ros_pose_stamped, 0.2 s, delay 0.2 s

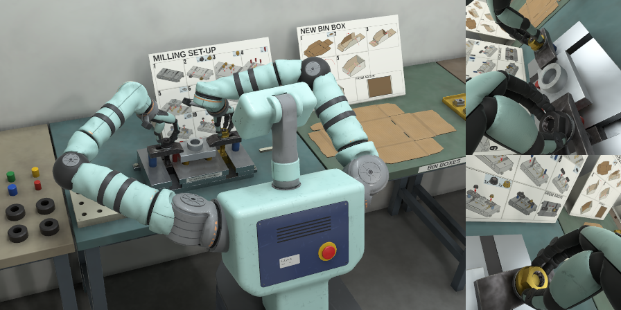R 542 -1 130, 0 0 -100, 58 -82 0, 24, tips 11 20 104, 20 56 105, 5 58 105. L 543 175 130, 0 0 -100, -27 96 0, 23, tips 13 -20 104, 19 -55 105, 5 -57 105. Base. Camera -824 523 1135, 74 -30 -60, -35 -94 4
right_pose: {position: {x: 0.5416, y: -0.0011, z: 0.1303}, orientation: {x: 0.953, y: 0.303, z: -0.002, w: 0.001}}
right_gripper: {position: 0.0236}
right_thumb: {thumb_x: 0.0111, thumb_y: 0.0203, thumb_z: 0.1044}
right_index: {index_x: 0.0201, index_y: 0.0556, index_z: 0.1048}
right_middle: {middle_x: 0.0053, middle_y: 0.0575, middle_z: 0.1052}
left_pose: {position: {x: 0.5426, y: 0.1751, z: 0.1303}, orientation: {x: 0.137, y: -0.991, z: -0.002, w: 0.001}}
left_gripper: {position: 0.0231}
left_thumb: {thumb_x: 0.0134, thumb_y: -0.0202, thumb_z: 0.1043}
left_index: {index_x: 0.0195, index_y: -0.0548, index_z: 0.1046}
left_middle: {middle_x: 0.0054, middle_y: -0.0571, middle_z: 0.1053}
base: {forward: 0.0000, left: 0.0000, turn_left: 0.000}

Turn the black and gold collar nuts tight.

right_pose: {position: {x: 0.5424, y: -0.0017, z: 0.1298}, orientation: {x: 0.969, y: 0.246, z: 0.000, w: 0.003}}
right_gripper: {position: 0.0254}
right_thumb: {thumb_x: 0.0109, thumb_y: 0.0187, thumb_z: 0.1044}
right_index: {index_x: 0.0201, index_y: 0.0568, index_z: 0.1049}
right_middle: {middle_x: 0.0053, middle_y: 0.0586, middle_z: 0.1052}
left_pose: {position: {x: 0.5430, y: 0.1739, z: 0.1286}, orientation: {x: 0.075, y: -0.997, z: 0.001, w: 0.003}}
left_gripper: {position: 0.0248}
left_thumb: {thumb_x: 0.0135, thumb_y: -0.0190, thumb_z: 0.1044}
left_index: {index_x: 0.0197, index_y: -0.0563, index_z: 0.1046}
left_middle: {middle_x: 0.0054, middle_y: -0.0586, middle_z: 0.1053}
base: {forward: -0.0001, left: 0.0000, turn_left: 0.000}
